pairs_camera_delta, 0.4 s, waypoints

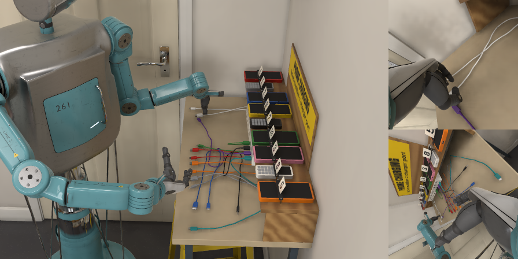R -52 98 1409, 8 -72 69, 58 60 55, 96, tips 15 -12 123, 21 106 124, 4 106 125. L 49 -76 1988, 7 83 56, -3 56 -83, 7, tips 17 -31 107, 18 -63 108, 7 -43 74. Base. Camera 1072, 0 -83 -56

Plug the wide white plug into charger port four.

R: position x=+0 y=-1 z=+0 thumb thumb_x=+0 thumb_y=+0 thumb_z=+0 | L: position x=+1 y=-16 z=-11 rotation rx=+0.0 ry=-0.1 rz=+0.1 grip=+1 thumb thumb_x=+0 thumb_y=+0 thumb_z=+0 index index_x=-1 index_y=+0 index_z=+0 middle middle_x=+0 middle_y=+0 middle_z=-1 | base forward=+0 left=+0 turn_left=+0.0
